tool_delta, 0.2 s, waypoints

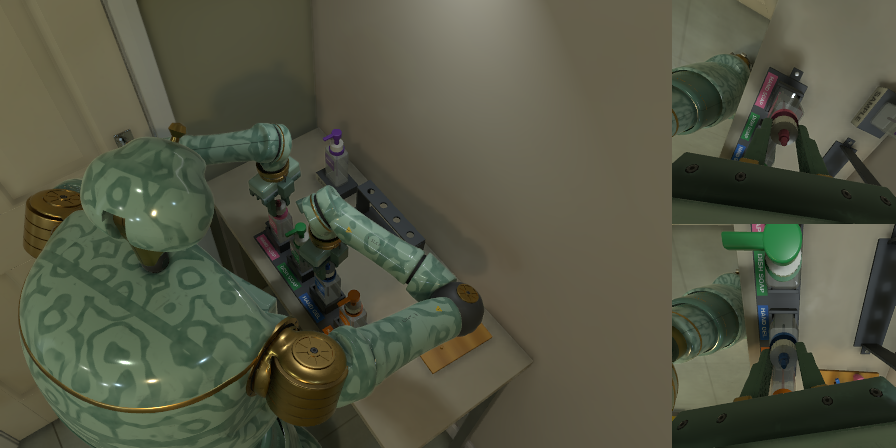R -23 1056 623, 0 100 1, 67 0 74, 31. L -137 1057 789, 0 100 0, 68 0 74, 31. Base. Camera 2025, 0 82 57, 100 1 0

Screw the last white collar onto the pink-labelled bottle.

R499501501500500507512 L499500501500500506512 B500500500
